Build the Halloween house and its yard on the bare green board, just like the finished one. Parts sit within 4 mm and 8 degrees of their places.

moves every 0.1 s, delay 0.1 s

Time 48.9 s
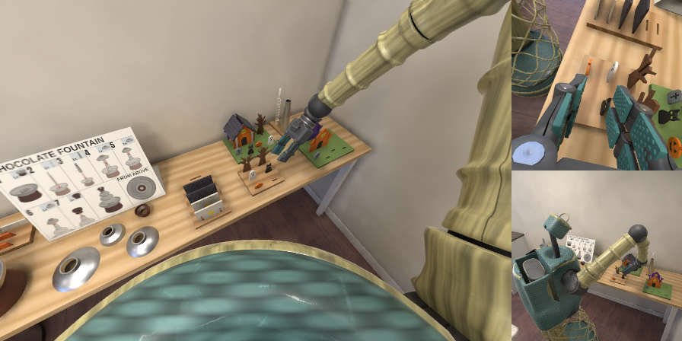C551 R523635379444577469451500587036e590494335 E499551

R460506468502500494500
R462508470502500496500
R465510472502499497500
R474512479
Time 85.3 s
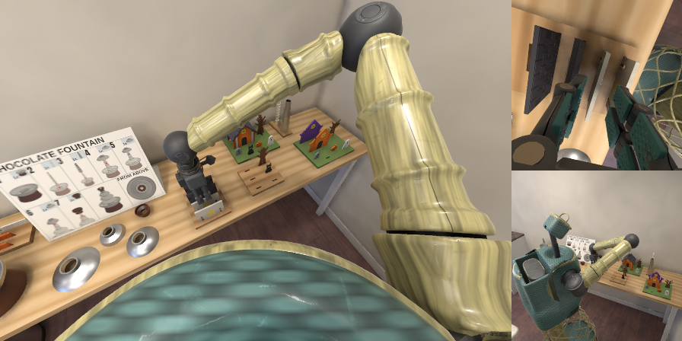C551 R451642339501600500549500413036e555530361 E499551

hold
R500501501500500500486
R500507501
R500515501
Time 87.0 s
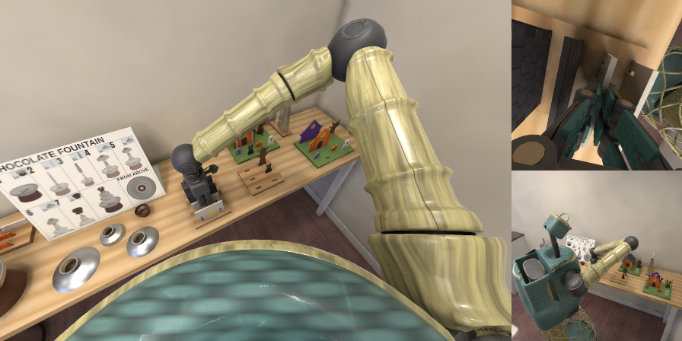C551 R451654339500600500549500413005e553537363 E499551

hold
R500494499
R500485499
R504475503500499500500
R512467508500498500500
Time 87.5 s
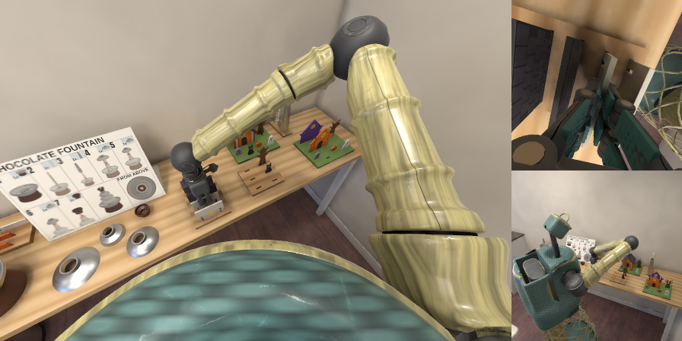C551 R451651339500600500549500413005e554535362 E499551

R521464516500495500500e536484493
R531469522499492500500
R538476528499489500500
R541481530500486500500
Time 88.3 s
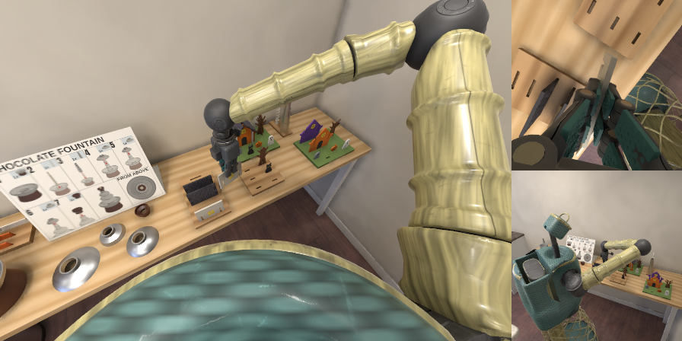C551 R478630358500600499571500430005e590527355 E499551

R543490531501485499500
R542490531500485499500
R542490532500485500500
R542490532501486500500
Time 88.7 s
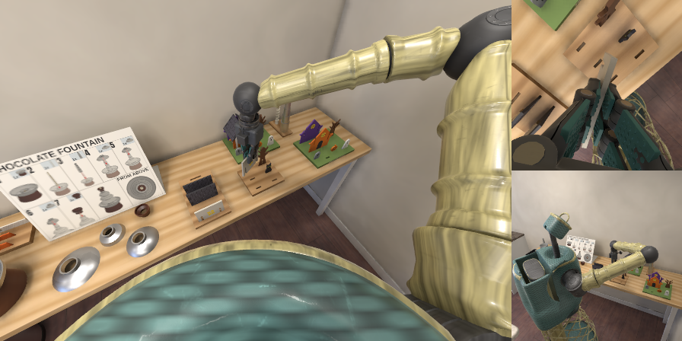C551 R497625372500600499585500448005e609530348 E499551

R543490531501486499500
R542490530500485499500e529508485
R541490531500485500500e528510485
R542491531500485500500e526508485
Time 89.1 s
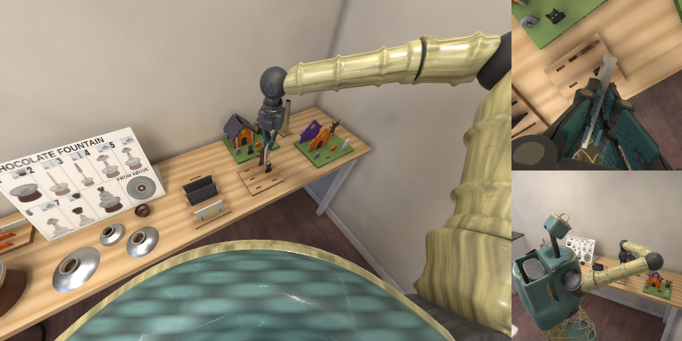C551 R515621386500600500595500468005e623533341 E499551

R543490531501485499500e522506486
R542490531501486499500
R541490531501486499500
R541490531500485500500
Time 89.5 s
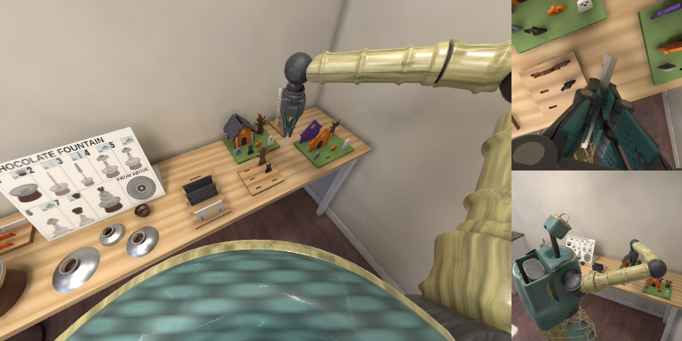C551 R534617399500600500599500489005e633536335 E499551

R542490531500485500500
R543490531501485499500
R542489531501485499500
R541489531501485499500e507506496
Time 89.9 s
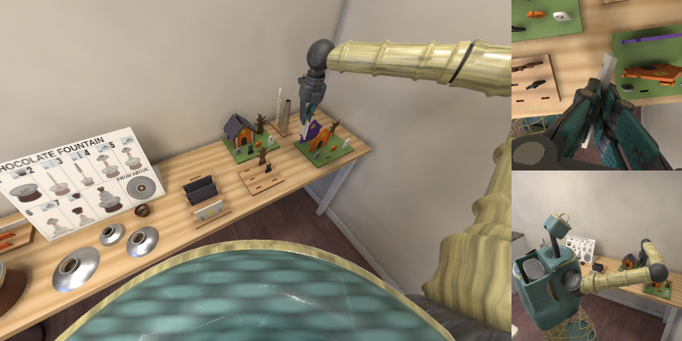C551 R553613413500600499599501512005e639538330 E499551

R542492531501486500500e506509498
R543495532501486500500
R542502531501486499500
R540510530501487499500
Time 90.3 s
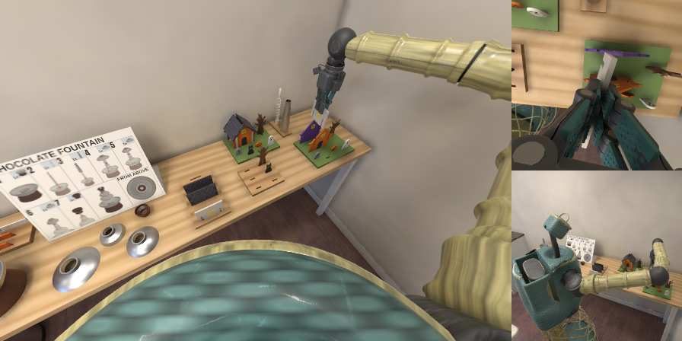C551 R572610426499600499594501533005e642541329 E499551

R532521525500490499500
R521533516500493499500
R510535508501496499500
R502528502
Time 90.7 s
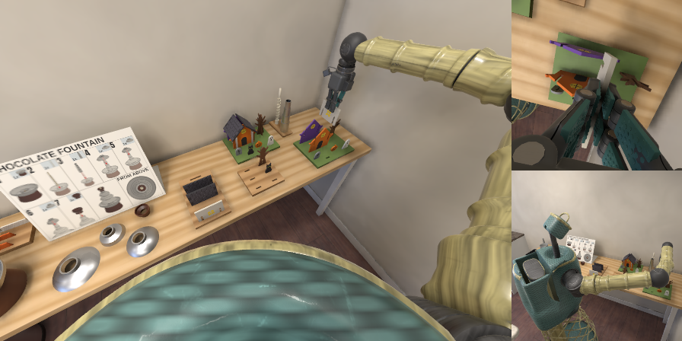C551 R586618437500600499588501548005e641547331 E499551

R499515500
hold
R499501499
hold
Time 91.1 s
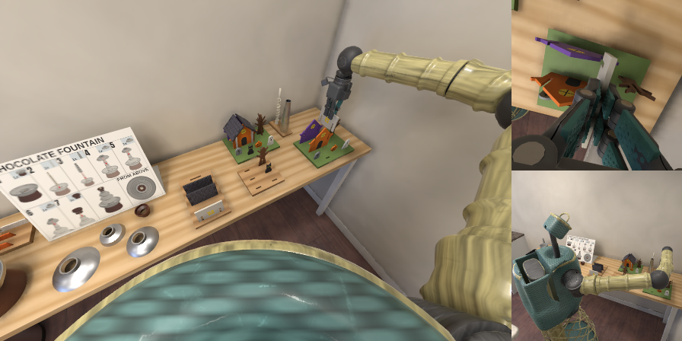C551 R587626438500600500587500549005e641550332 E499551

hold
R499499500
hold
R499498500
hold
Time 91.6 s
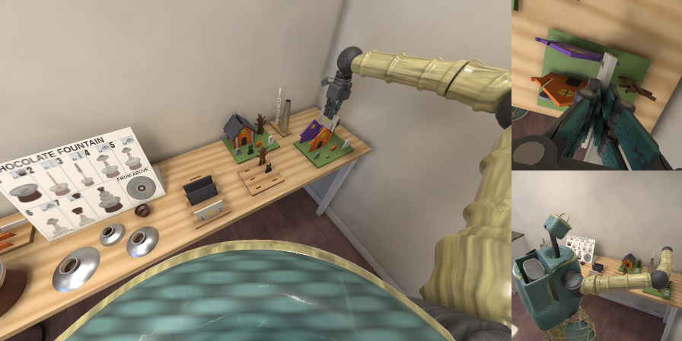C551 R587626438500600500587500549005e641550332 E499551

hold
hold
R498505499
R497511499
R498517499
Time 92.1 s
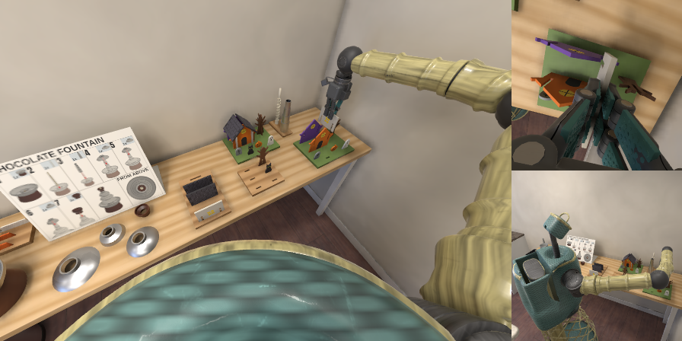C551 R587627438500600500587500549005e641550332 E499551

R499519500
R500518500
R499515500
R499511500e501509501
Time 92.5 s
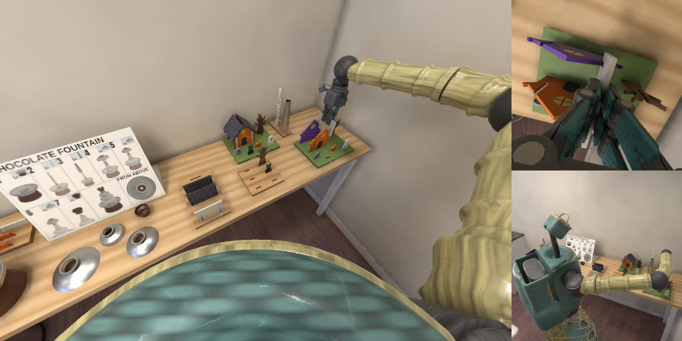C551 R587635437500600500587500549005e641553333 E499551

R499508499
R500508499
R500508500
R499508500
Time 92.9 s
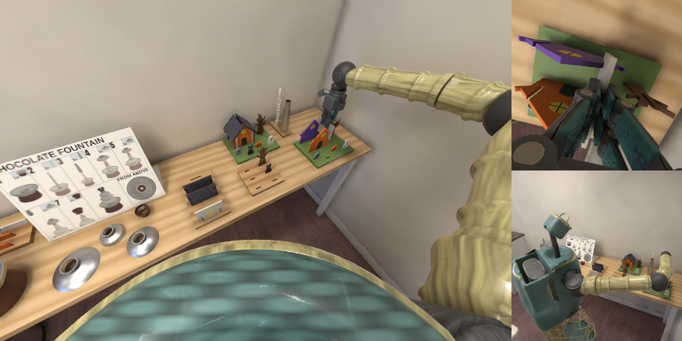C551 R587639437500600500587500549005e641556333 E499551

R499506500
R499504499
hold
hold
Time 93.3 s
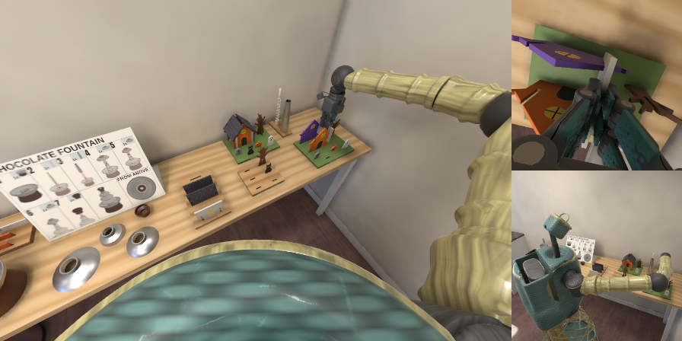C551 R587642437500600500587500549005e641557334 E499551

hold
R499505500
R500511500
R500517499
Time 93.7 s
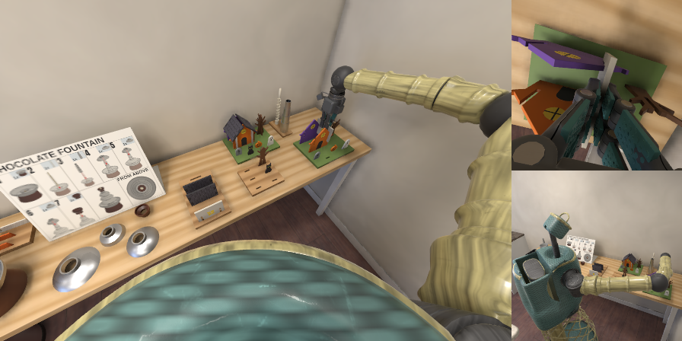C551 R587643437500600500587500549005e641557334 E499551

R499520499
R499516500
R499509500
hold
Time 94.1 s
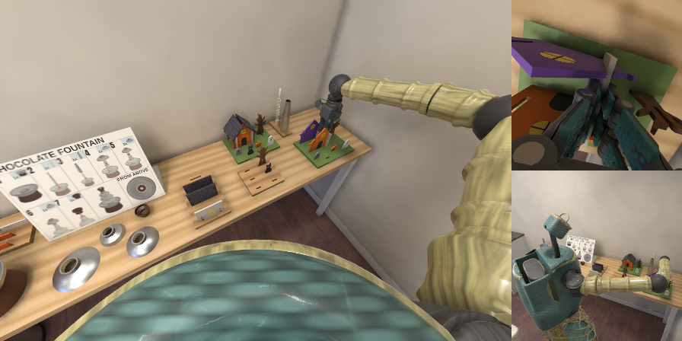C551 R587651437500600500587500549005e640560335 E499551

hold
hold
hold
hold
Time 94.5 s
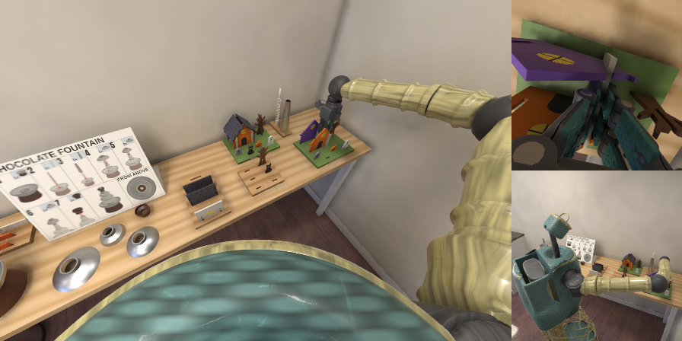C551 R587652437500600500587500549005e640561335 E499551

R499501500500500500530
hold
hold
hold
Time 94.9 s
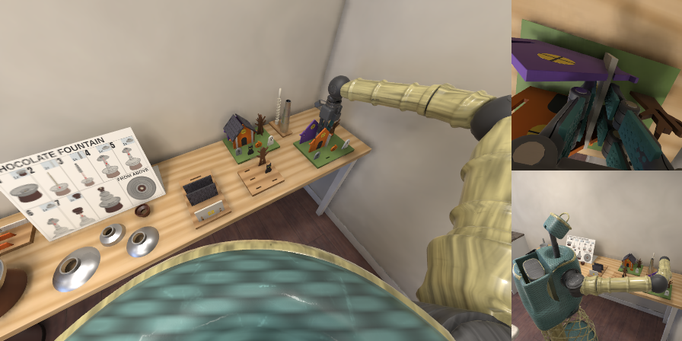C551 R587652437500600500587500549024e640561335 E499551

R500497499
R500489499
R499479500
R499465500
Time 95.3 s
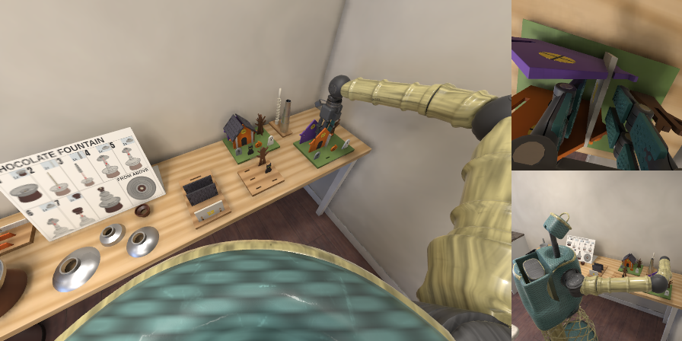C551 R587651437500600500587500549036e640560335 E499551

R498455499
R492450494500497500500
R485451488500494500500
R474461480500491500500
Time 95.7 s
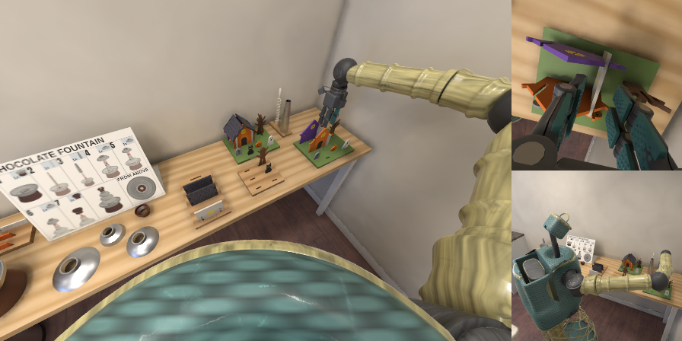C551 R586633436500600500587500550036e641552332 E499551

R465473472499488500500e502489495
R460486467499486500500e501493497
R458494466499485500500e500496499
R457501465499484500500
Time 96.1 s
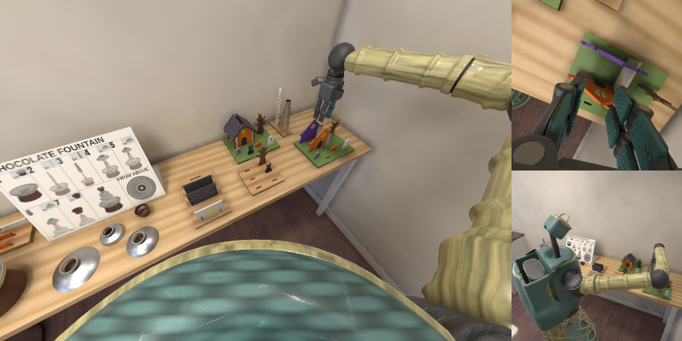C551 R572620426500600500577500564036e643546329 E499551

R457506465499484500500
R457507465500485500500
R457507465500485500500
R457506464499484501500
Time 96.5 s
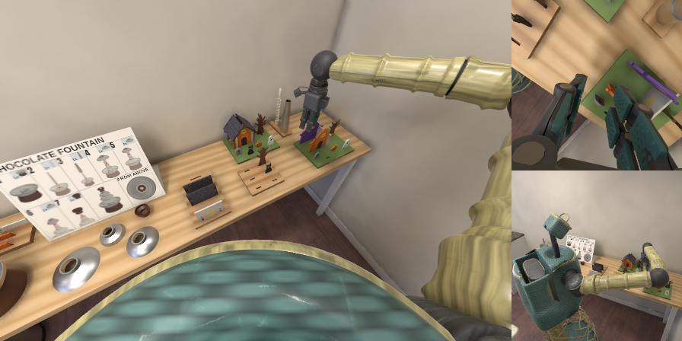C551 R554622411501600500560499580036e641545330 E499551

R457506465499484501500e489502510
R457506465499485501500
R457507465499485500500
R458507465500484500500
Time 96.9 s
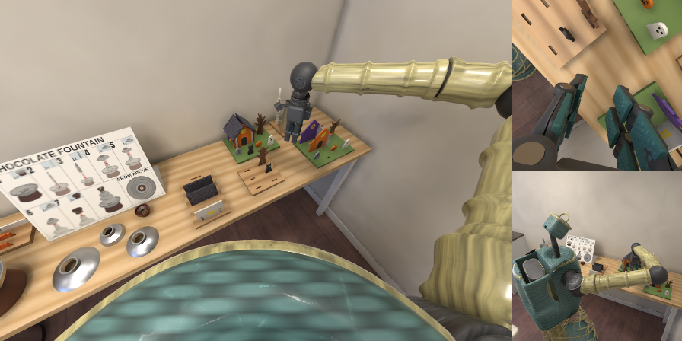C551 R535624395500600500540500592036e637544335 E499551

R457506465500484500500
R458506466499485501500e477502517
R458506466499485501500e475504518
R458507465500485501500
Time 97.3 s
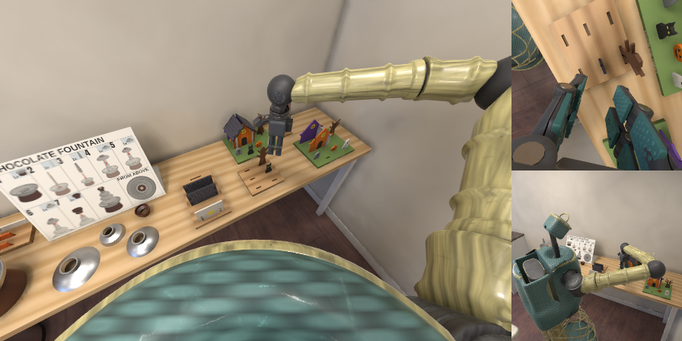C551 R517627380501600500517500599036e628543342 E499551

R458506465500485500500
R458506465499484500500
R457506466499484500500
R458506465500485501500e462502518
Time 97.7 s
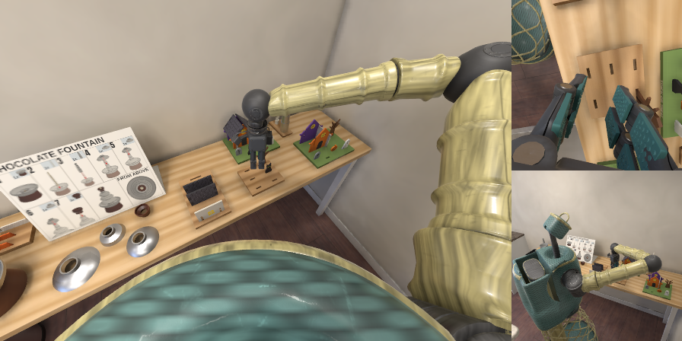C551 R499629365501600500494500600036e614542350 E499551

R458506465500485501500e461504518
R458506465500485500500e458505518
R458506466500485500500e453502516
R458508466499486501500e453503514
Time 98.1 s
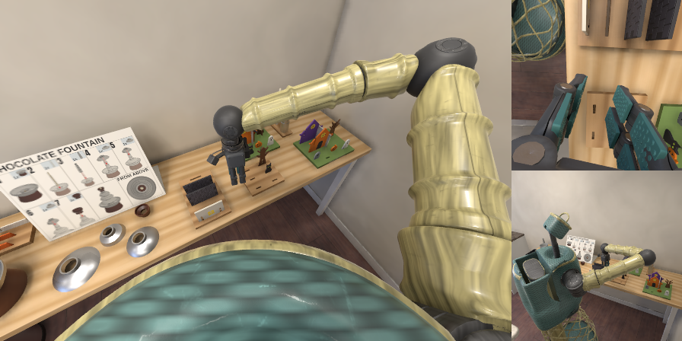C551 R480632350501600501471500596036e596543358 E499551

R459509466499487501500e453506513
R462511468500490500500
R467513473500494500500
R478515482
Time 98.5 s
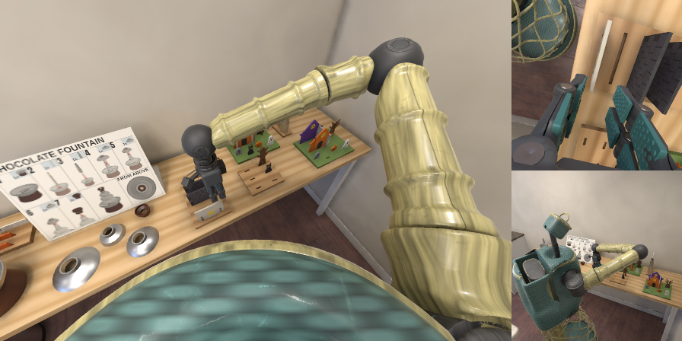C551 R463636335501600500453500588036e574545363 E499551

R490515491
R498509497
hold
hold
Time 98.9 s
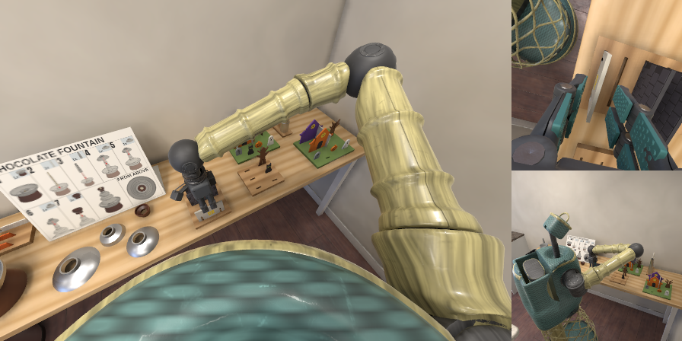C551 R456642330501600500452500587036e565548365 E499551

hold
hold
hold
R500500500
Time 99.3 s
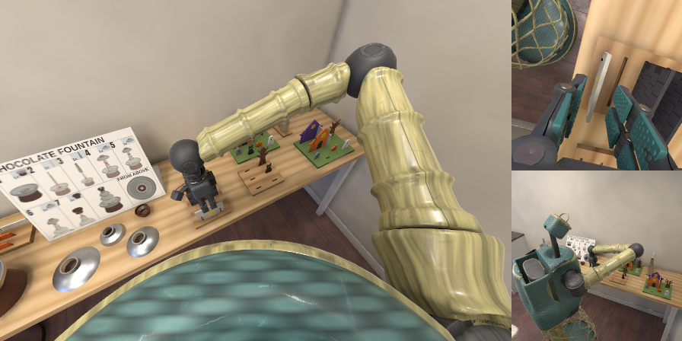C551 R457642330500600500452500587036e566548365 E499551

R500501500
hold
hold
hold
R500507501
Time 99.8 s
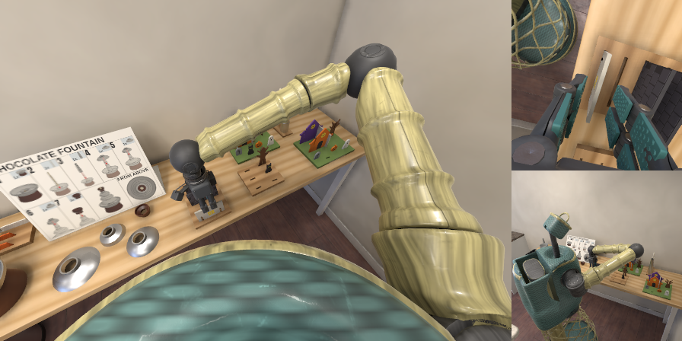C551 R457642330500600500452500587036e566548365 E499551

R500515501
R500520501
R500521500e498516503
R500518499
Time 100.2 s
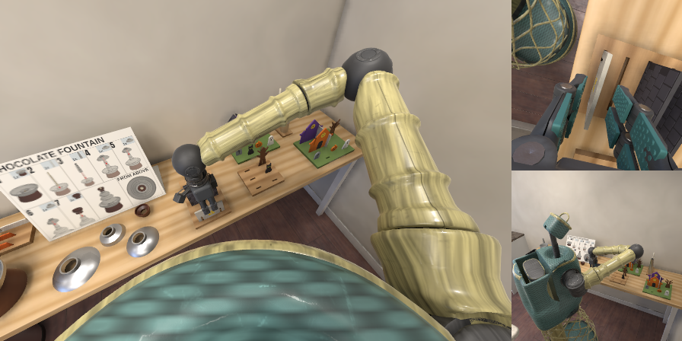C551 R457648331500600500452500587036e565551366 E499551

R500513499
hold
R499502500
hold
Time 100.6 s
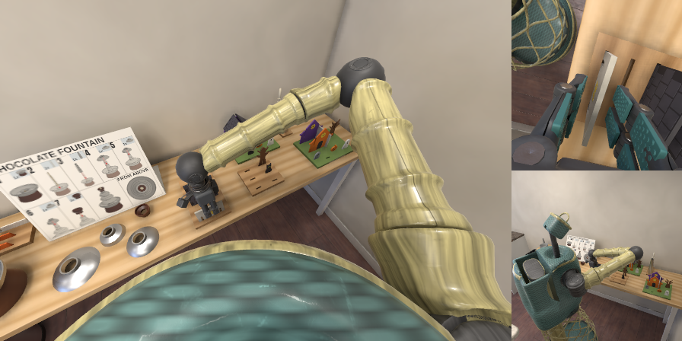C551 R457653331500600500451500587036e564555366 E499551

hold
R500499499500500500464
hold
R500500500
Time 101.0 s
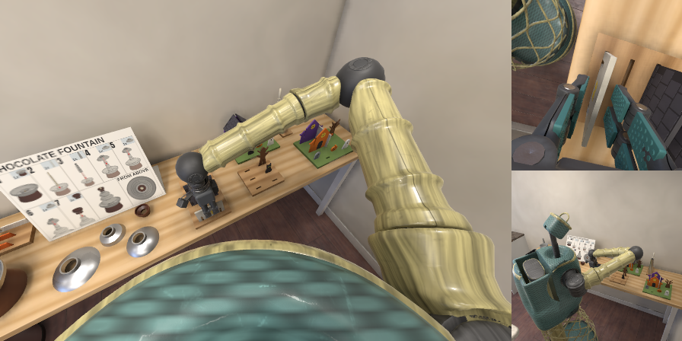C551 R457653331500600500451500587022e564555366 E499551

hold
R500499500
R500491500
R501480501
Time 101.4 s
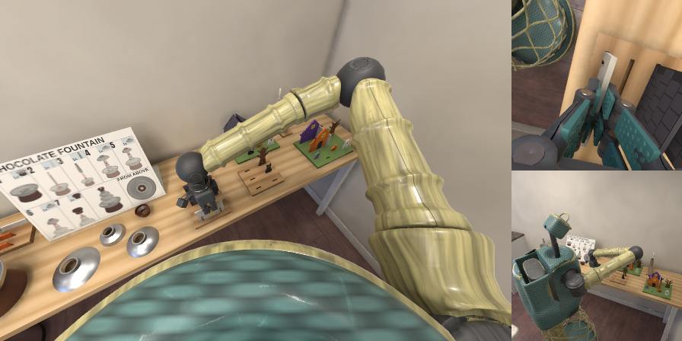C551 R457653331500600500452500587005e564555366 E499551

R507469506500502500500
R515463513500504500500
R526465522500508500500
R533471528500513500500e547486489
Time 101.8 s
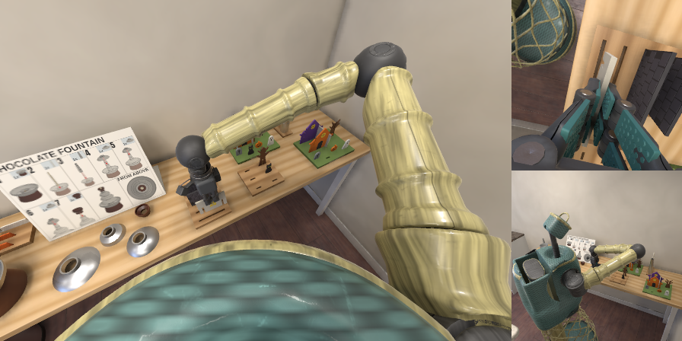C551 R461639335500600500455500589005e570547364 E499551

R537478532500515500500
R539483534500516500500
R539486534500517499500
R539488535500517499500
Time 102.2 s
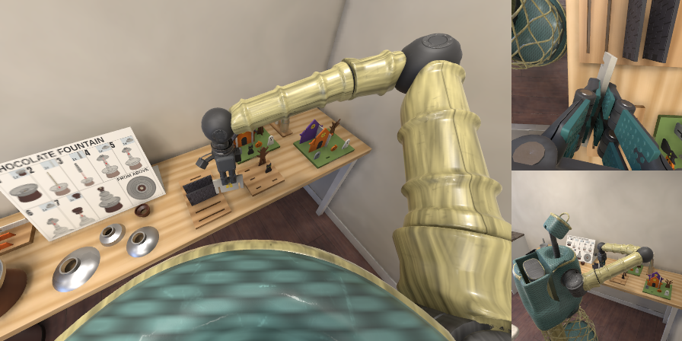C551 R478630349499600500477500597005e591542359 E499551

R539488535500517500500e541498483
R540489535500517500500e540500482
R541489535500517499500e536498482
R540488535500516499500e533497482
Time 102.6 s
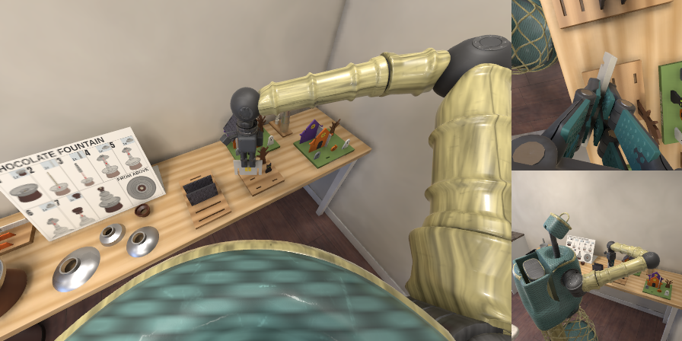C551 R495625364499600499503501600005e610540351 E499551

R539488535501516499500e530497482
R539489534500517499500e529498482
R540489534500517500500e525499483
R540488535500517500500e522499484
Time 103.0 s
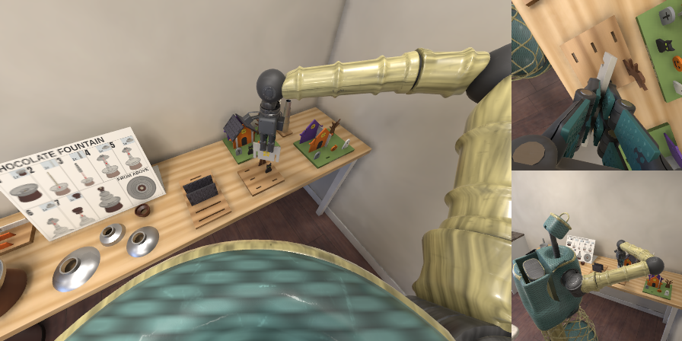C551 R513620379500600499528501596005e624540343 E499551

R539488535501516499500e520499485
R539488535501516499500
R539488535500517499500
R539488535500517500500
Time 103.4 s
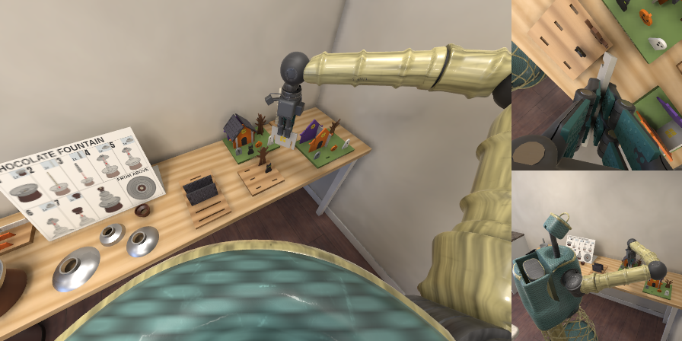C551 R531615395500600499551501586005e633540336 E499551

R540488535501516500500
R540489534501516499500
R539491534500517499500e507503495
R539495535500517499500
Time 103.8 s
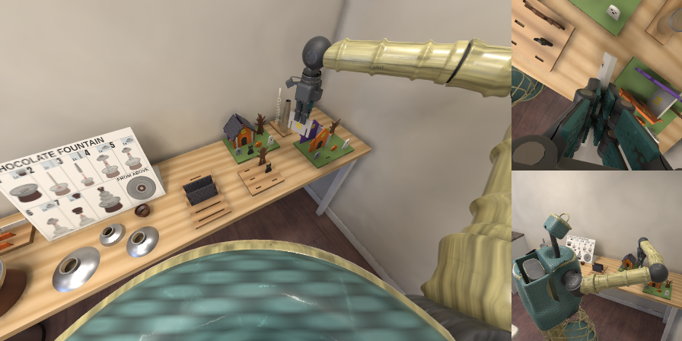C551 R548610410500600499571501570005e638539332 E499551

R539504535501516499500
R536513533501514500500
R526526524501511500500
R515535514501507499500
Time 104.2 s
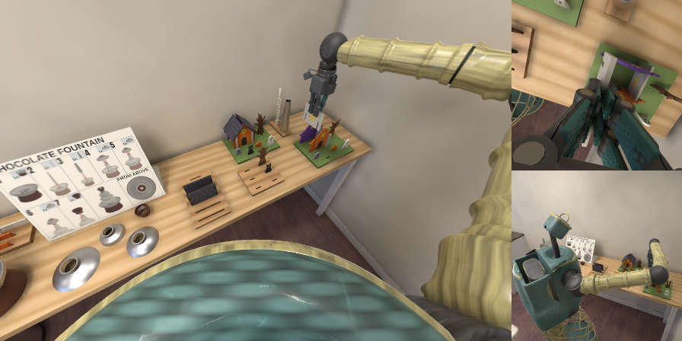C551 R565613424499600499585501552005e640542331 E499551

R506533506
R501523501
R499511499500500500500
hold
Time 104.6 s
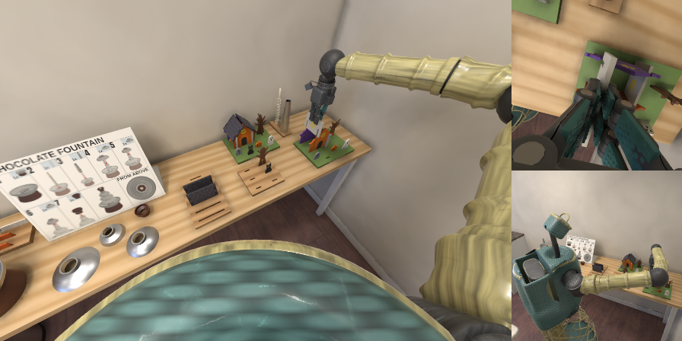C551 R568626427500600500587500549005e640547333 E499551

hold
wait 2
R498499499
hold
hold
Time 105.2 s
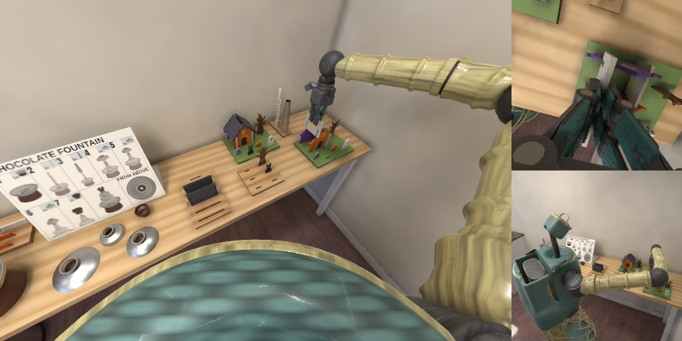C551 R567626427500600499587500549005e639547333 E499551

hold
R500505499
R500511499
R499517500
